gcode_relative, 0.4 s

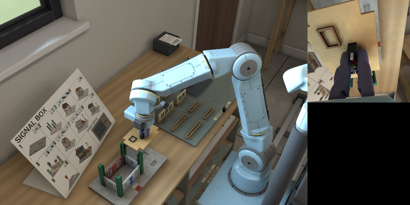R 405 247 192, 0 -1 -100, -100 0 0, 11. Base. Camera -74 863 1062, 43 -60 -68, -82 -58 0

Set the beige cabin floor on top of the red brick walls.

G91 G1 X9.7 Y87.7 Z-0.3 A0.0 B0.0 C0.0 S7.0
